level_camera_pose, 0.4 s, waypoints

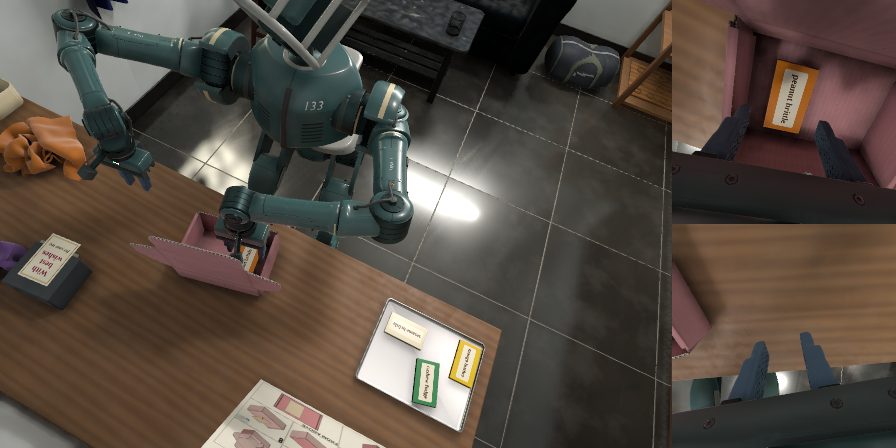R -393 832 553, -1 100 1, -95 -1 31, 34. L -124 884 409, -1 100 -1, -97 -1 23, 68. Base. Camera 974, 10 87 49, 99 -11 0
R402708388499600501405499531034 L469721352499600499403499523068 B500500500

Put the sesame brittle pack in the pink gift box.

L488715351499600499401499488073
